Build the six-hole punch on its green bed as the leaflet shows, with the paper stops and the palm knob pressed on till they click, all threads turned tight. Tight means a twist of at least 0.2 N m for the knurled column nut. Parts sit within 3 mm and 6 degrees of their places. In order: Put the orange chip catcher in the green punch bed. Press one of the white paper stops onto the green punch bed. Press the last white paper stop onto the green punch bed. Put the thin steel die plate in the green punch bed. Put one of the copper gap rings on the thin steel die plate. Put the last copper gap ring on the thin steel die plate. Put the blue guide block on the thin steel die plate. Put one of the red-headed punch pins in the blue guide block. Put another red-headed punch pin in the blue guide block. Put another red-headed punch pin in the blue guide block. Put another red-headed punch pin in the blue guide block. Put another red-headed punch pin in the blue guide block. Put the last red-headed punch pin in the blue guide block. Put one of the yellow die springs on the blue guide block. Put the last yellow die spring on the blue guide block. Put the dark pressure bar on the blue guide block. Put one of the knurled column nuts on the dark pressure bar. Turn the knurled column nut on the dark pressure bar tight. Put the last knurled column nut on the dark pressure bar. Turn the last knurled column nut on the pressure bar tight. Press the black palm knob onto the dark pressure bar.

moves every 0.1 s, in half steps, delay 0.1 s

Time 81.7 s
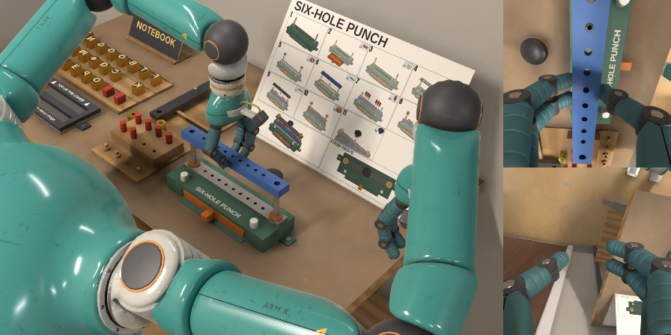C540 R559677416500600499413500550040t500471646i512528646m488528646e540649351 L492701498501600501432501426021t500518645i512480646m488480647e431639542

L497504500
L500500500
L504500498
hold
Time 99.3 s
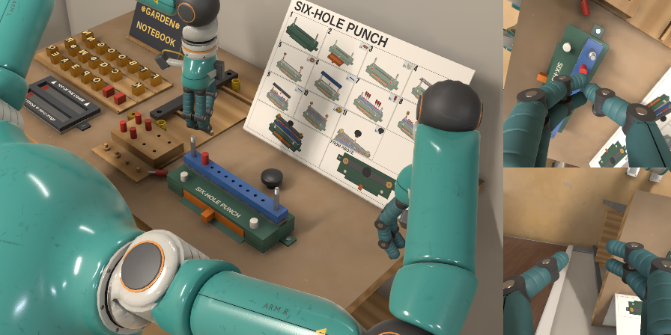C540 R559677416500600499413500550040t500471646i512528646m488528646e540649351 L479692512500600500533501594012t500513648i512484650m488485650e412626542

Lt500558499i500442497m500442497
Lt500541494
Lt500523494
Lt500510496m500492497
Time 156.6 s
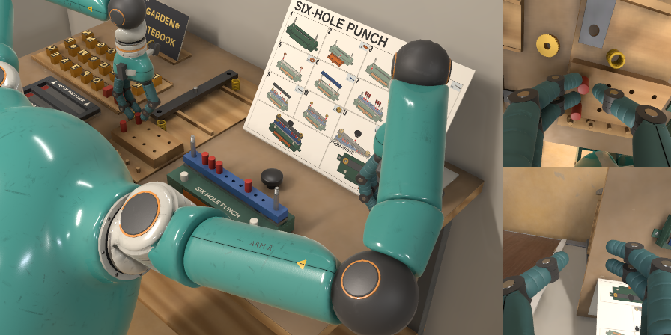C540 R555677439500600499413500550040t500471646i512528646m488528646e536649374 L441716552499600500585501448007t500513646i512489647m488488647e372650577

L500506500t500495500i500505500m500505500
L500502500t500498499i500502499m500502499
Lt500495497i500504498m500504498
Lt500492496i500506497m500506497
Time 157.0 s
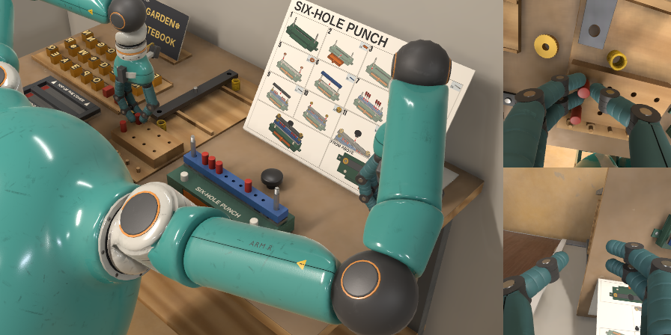C540 R555677439500600499413500550040t500471646i512528646m488528646e536649374 L441716552499600500585500448004t500511646i512490647m488489647e372651577

L500498500t500492496
L500488500
L501472498t500494497
L506452495500506500500t500494498m500505498e501478496
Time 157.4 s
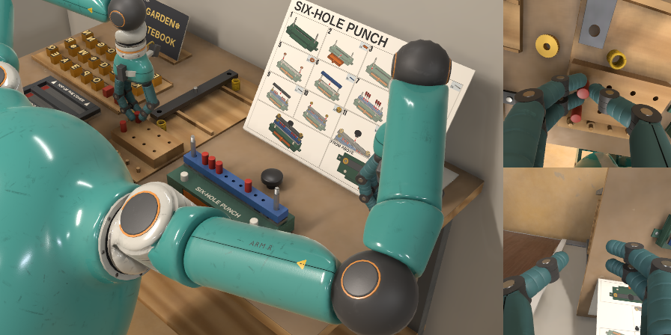C540 R555677439500600499413500550040t500471646i512528646m488528646e536649374 L441714552499600500585500448002t500509645i512492646m488490647e372650577

L513436485500514500500e513472495
L531436466500532500500i500504498e543472498
L549444449500552500500
L561458435500566500500t500495498
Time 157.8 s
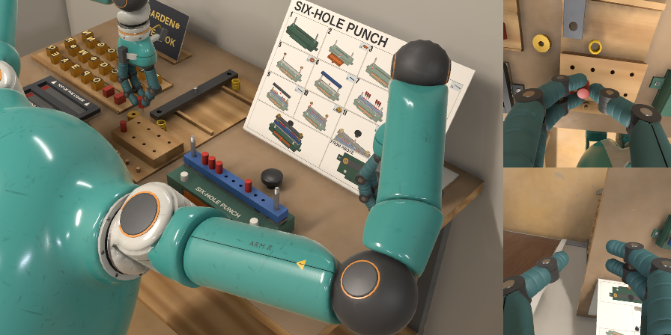C540 R555677439500600499413501550040t500471646i512528646m488528646e536649374 L446702547500600500575500434002t500510645i512492646m488490647e376645576

L569470426500574500500
L570476425500576500500
L571476423500576500500i500504499e610484480
L571476423498578499500e607484470
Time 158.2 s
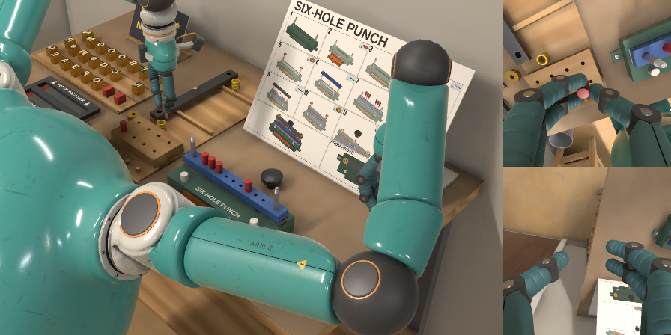C540 R555677439500600499413501550040t500471646i512528646m488528646e536649374 L461696531499600500530500404002t500510645i512492646m488490647e398642575

L571476423498578499500e604490463
L569478424500576500500e600496458
L570478422500576500500e599498450
L571478423498578499500e594500444
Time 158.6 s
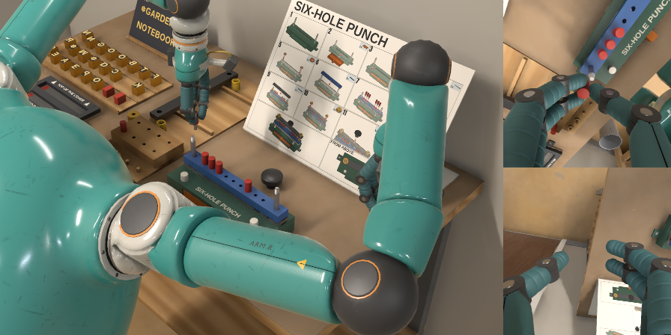C540 R555677439500600499413501550040t500471646i512528646m488528646e536649374 L478690513499600500465500406002t500510645i512492647m488490647e426639565

L571482423498578499500
L571490423498578499500
L570504425501578498500
L564526430501572498500
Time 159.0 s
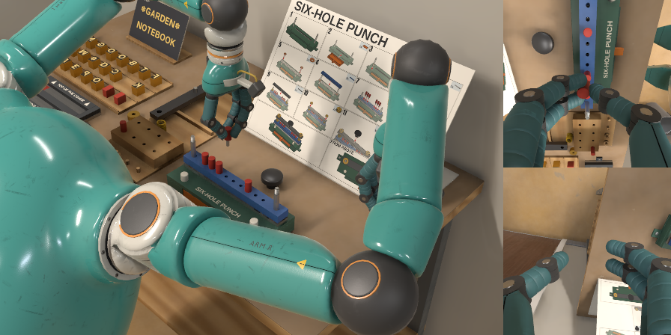C540 R555677439500600499413501550040t500471646i512528646m488528646e536649374 L494688496499600500419499441002t500510645i512492647m488490647e445642551

L554548440498560499500
L537562462498540499500
L518564481501522498500e518528488
L506550495
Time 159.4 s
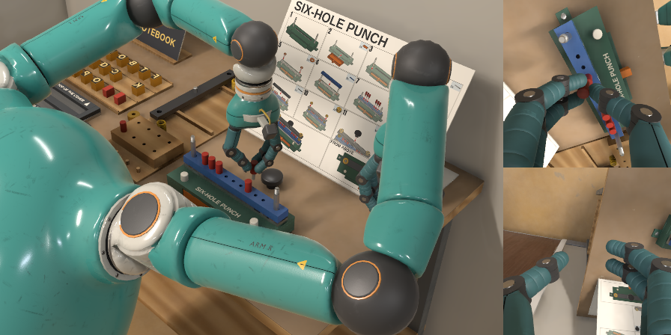C540 R556677439500600499413501550040t500471646i512528646m488528646e536649374 L503700487499600500405499469002t500510645i512492647m488490647e454649543

L501530498
L500514500
hold
hold
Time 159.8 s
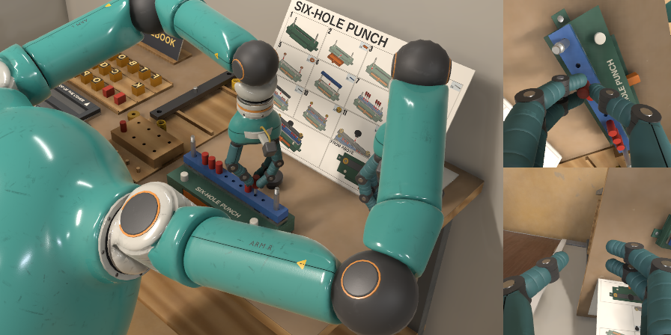C540 R555677439500600499413500550040t500471646i512528646m488528646e536649374 L503704487499600500405499470002t500510645i512492647m488490647e455651543

hold
L500500500
L500502500
L501506498
L501510498
L502510501
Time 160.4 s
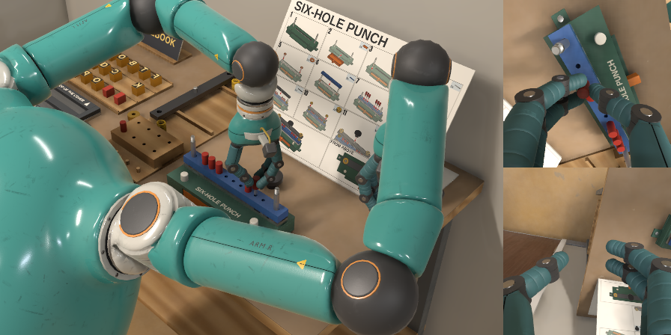C540 R555677439500600499413500550040t500471646i512528646m488528646e536649374 L503705487499600500405499470002t500510645i512492647m488490647e455651543

L500512500
L500512500
L500512500m500504499
L500510500
